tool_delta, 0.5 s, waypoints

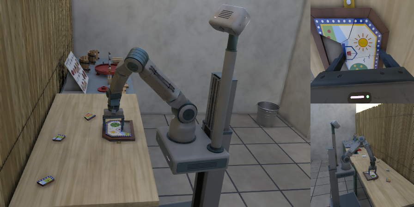R -199 865 1590, 0 100 -1, -98 0 -22, 95. Base. Camera 895, 2 40 92, 100 -6 0

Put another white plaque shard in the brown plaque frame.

R501500497499500500515 B500500500
